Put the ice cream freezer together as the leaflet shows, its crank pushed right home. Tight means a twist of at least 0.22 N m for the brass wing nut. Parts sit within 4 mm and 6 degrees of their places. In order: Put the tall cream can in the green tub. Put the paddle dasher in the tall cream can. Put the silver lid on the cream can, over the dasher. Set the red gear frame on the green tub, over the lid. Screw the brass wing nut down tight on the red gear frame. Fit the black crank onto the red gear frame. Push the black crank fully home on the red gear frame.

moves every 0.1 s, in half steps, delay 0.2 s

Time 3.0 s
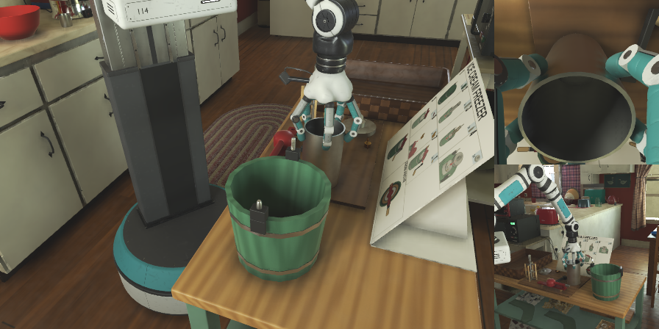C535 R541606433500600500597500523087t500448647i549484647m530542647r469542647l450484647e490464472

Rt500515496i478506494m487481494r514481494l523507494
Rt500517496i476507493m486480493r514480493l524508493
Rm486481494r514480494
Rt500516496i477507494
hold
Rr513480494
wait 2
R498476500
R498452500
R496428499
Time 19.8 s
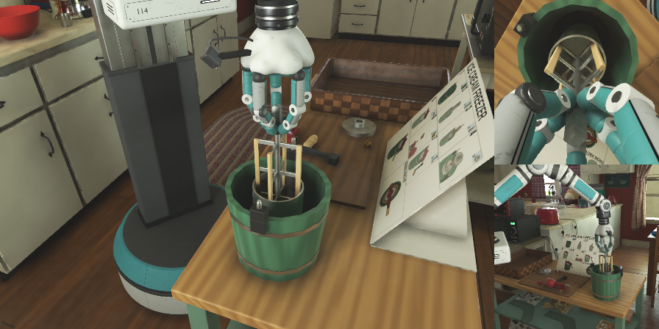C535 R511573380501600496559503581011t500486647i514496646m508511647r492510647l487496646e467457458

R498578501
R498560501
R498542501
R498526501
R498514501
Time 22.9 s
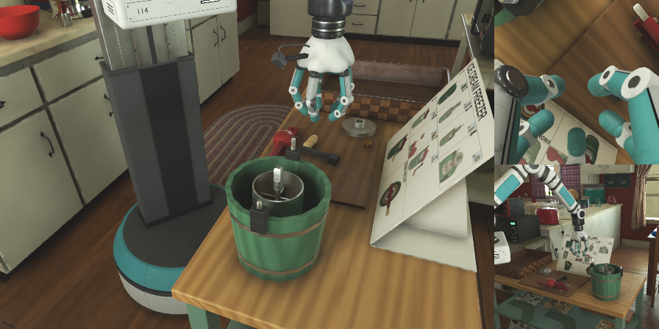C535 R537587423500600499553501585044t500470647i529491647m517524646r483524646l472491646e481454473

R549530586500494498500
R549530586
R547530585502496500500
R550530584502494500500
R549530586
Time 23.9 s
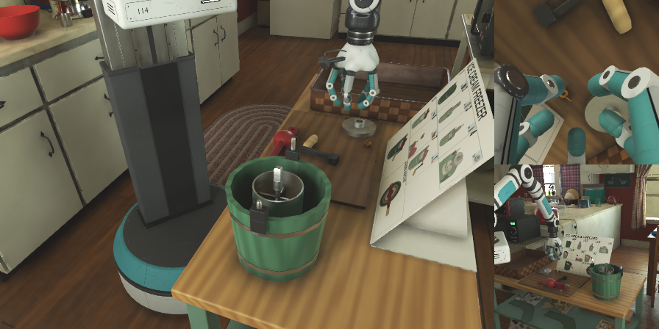C535 R566605471500600499546501589044t500470647i529491647m517524646r483524646l472491646e502464492

R548534583502496500500
R542540576
R527546552500498498500
R513544524
R502526507
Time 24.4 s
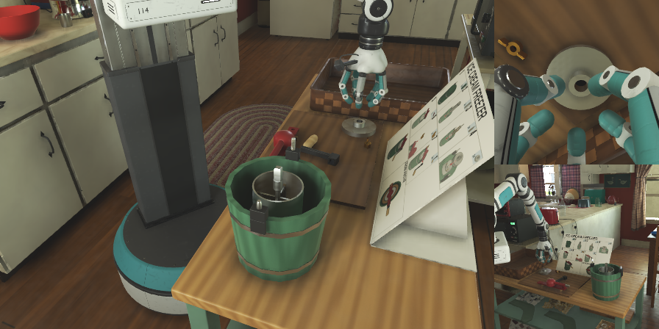C535 R579616493499600500543501590044t500470647i529491647m517524646r483524646l472491646e511475504

hold
hold
hold
R498526500
R498554500t500502500i497501499m499499500r501499500l501500500
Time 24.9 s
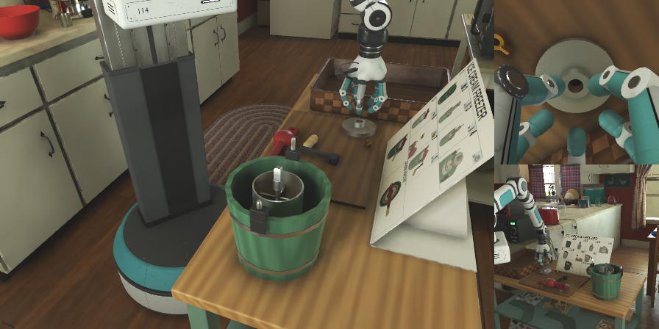C535 R580621495500600500543500590044t500470647i529491647m517524646r483524646l472491646e514481505

R498556500t500505500i494502499m497496500r503496500l504502500
R498542500t500508500i491503499m495493500r505493500l507503500
R498522501t500510500i489504500m494491500r506491500l510503500
Rt500511500i489504500m493491500r507491500l511503500
R498498501t500502499i498501499m499498499r502498499l501500499
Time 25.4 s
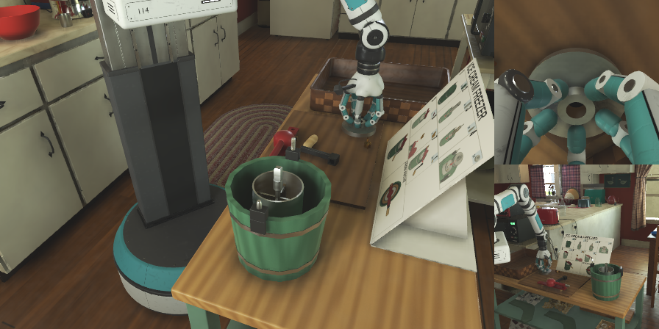C535 R580633495500600500543500590033t500476647i523493646m514520647r486520647l476492646e517490504

Rt500505495i493502494m495494494r505493494l506502495
Rt500509493i487503491m492488491r509488490l512504492
Rt500511493i486504491m492488491r510487490l514504492
Rt500510495i487504493m492489493r509488492l512504493
Rl512504494
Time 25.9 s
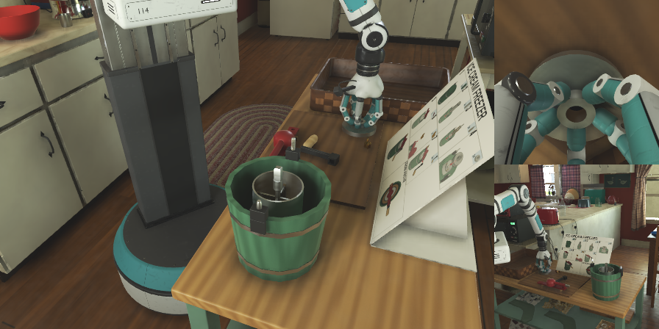C535 R580634495500600500543500590029t500478646i521493646m513518646r487518646l479493646e517491505

Rt500508496i489503494m493491495r508491494l509503495
Rt500507497i491502496m495493496r506493496l507502497
R498486500
R498466500
R490442489
R480424473
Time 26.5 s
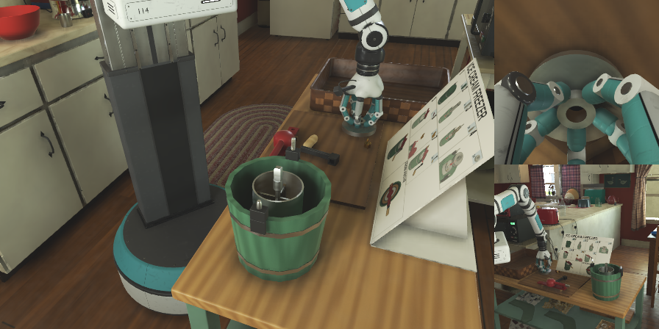C535 R580633495500600500543500590029t500477646i521493646m513518646r487518646l479493646e517490505

R468422451t500508496i489503494m493492495r507491494l509503495
R460432437t500509496i488504494m492491495r508490494l511503495
R454442427t500510495i486504493m491490493r509488493l512504494
R449450422
R447454420r509489493
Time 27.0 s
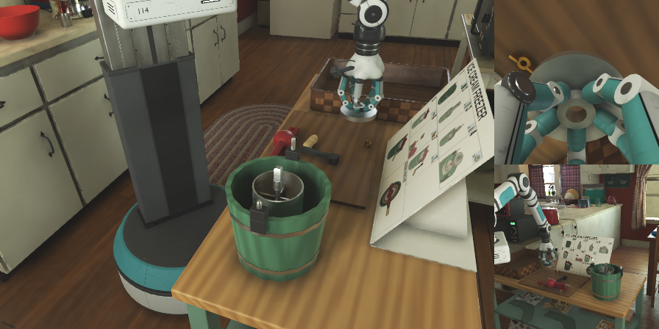C535 R574615484501600500543500590029t500477646i521493646m513518646r487518646l479493645e509474500

R448456418m492490494
R448458418
R447458420
R447456420
R447456420
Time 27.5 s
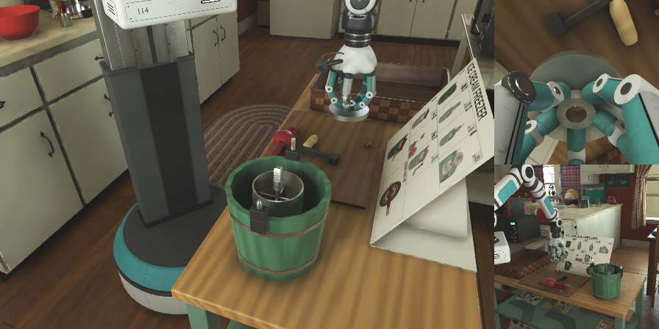C535 R560603462500600500543499590028t500478646i520493646m513518646r486518646l479493645e499463488

R447458420
R448458418
R448456418
R447458420
R447458420
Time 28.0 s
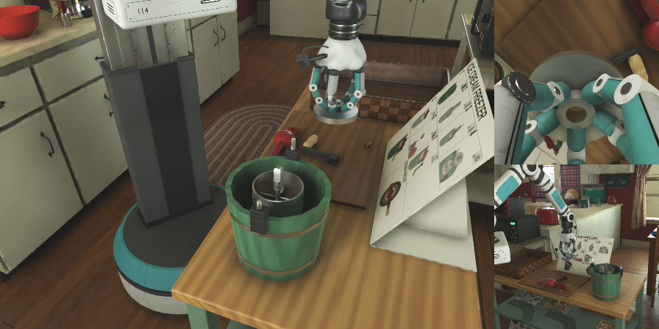C535 R547591439500600500543499590028t500478646i520493646m513518646r487518646l479493645e487456479

R447458420
R448456418
R447456420
R448458418
R448460418
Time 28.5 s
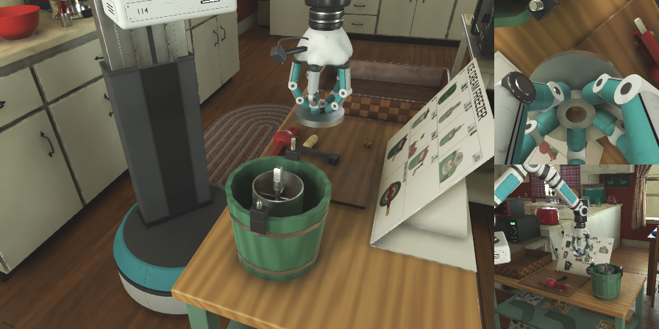C535 R533580415500600500543499590028t500478646i520493646m513518646r487518646l479493645e477452472

R446466417
R444474415
R448494418
R452524425
R464546446
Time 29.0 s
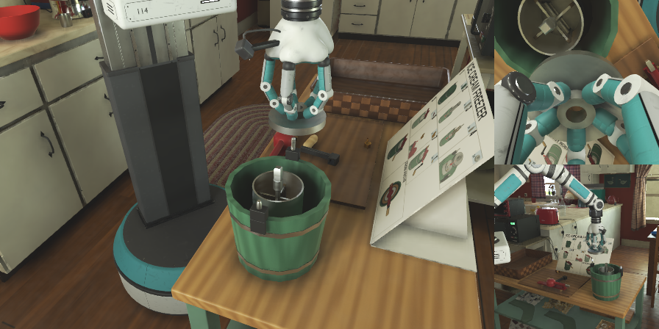C535 R519571392500600500543499590028t500478646i520493646m513518646r487518646l479493645e469454463

R480554473
R493540494
R498516501i486503493r510489493
hold
R498498501
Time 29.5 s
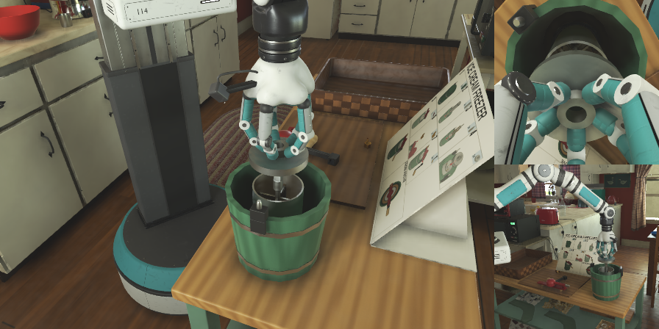C535 R511581379500600501543499590028t500478646i520493646m513518646r487518646l479493645e468464454

hold
R498504501
R498512501
R498520501498500501500
R498522501
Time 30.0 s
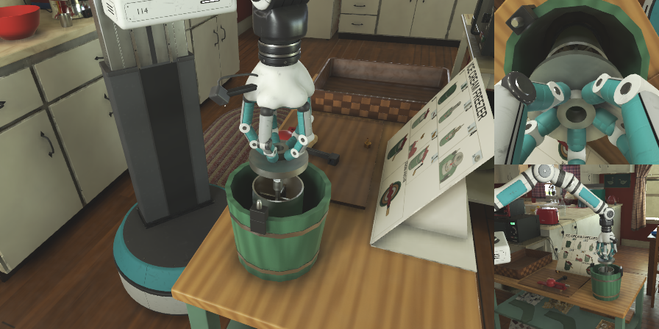C535 R511583379500600500543500590028t500478646i520493646m513518646r487518646l479493645e469464454

R498524501500500500500
R498528501
R498532500
R498534501
R497532503
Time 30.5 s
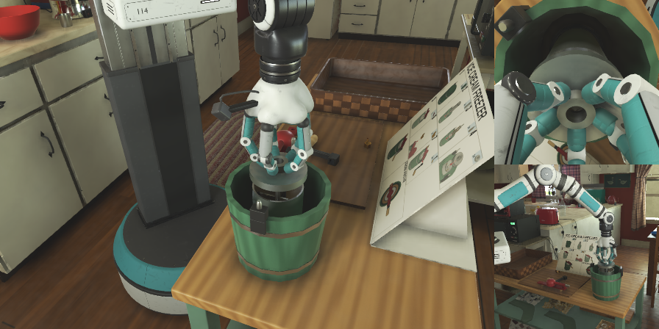C535 R511590379499600500543501590028t500478646i520493646m513518646r487518646l479493645e470468452

R498526501
R498516501
R498506501l512503495
hold
hold
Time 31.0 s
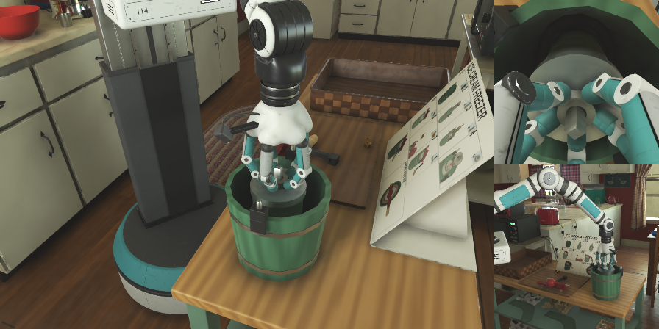C535 R511598379499600499543501590028t500478646i520493646m513518646r487518646l479493645e471472450

Rt500505498i493502496m496495497r505494497l506501497
R498500501t500501500i499500500m500499500r500499500l500500499
Rt500499500i501500500m500501500r500501500l499500500
R496496501t500500499i499500500m499500500r500500499l500501500
R495478503i500500499m500500499l501500500
R497454503t500500499r500500499l500500499
R500424508500496500500t500496500i504499500m502503500r498503500l497499500
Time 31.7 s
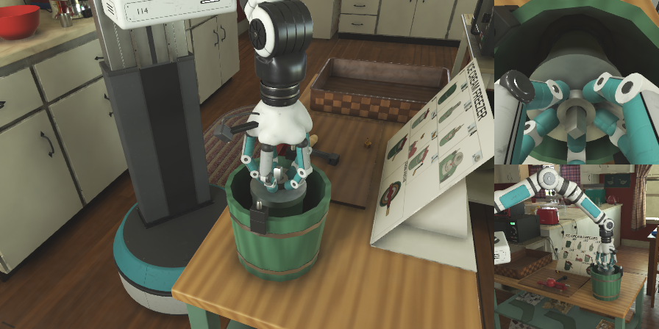C535 R511597379499600500543501590032t500476646i522493646m514519646r486520646l477493646e471472450

R501412523500492500500t500491500i509497500m506508500r495507500l491497500
R503428554500486500500t500487501i513496501m508511501r493510501l488496501
R507458584500482500500t500488501i513496501m508511501r493510501l487496501
R511490599500482500500t500490501i511497501m506509501r494509501l490496501
R510512603502480500500r496506500
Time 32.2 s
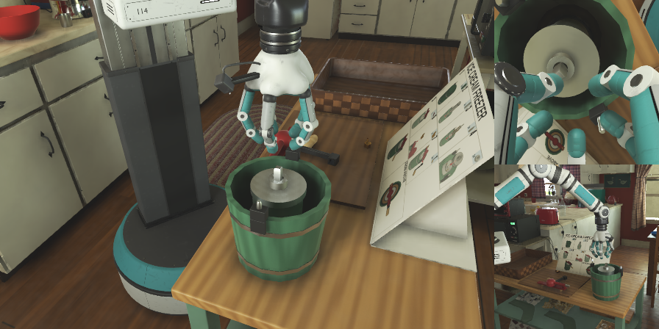C535 R512579388500600499536501593051t500465646i531490646m520527646r481527646l468490646e468459458

R510526603502478500500t500497500m502503500l497499500
R511532601502478499500
R509534599502478499500
R509534599500478500500
R509536601500478500500
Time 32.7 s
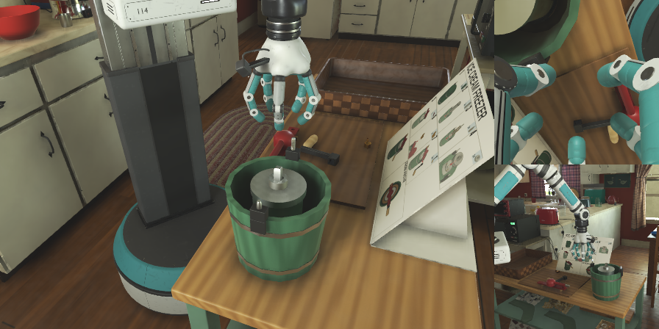C535 R515585416500600500516501599068t500458647i540487647m524534647r476534647l461487647e470449470

R509536599502478500500
R509536599502478499500
R509538599500478498500
R510540597500480500500
R510546595502480500500
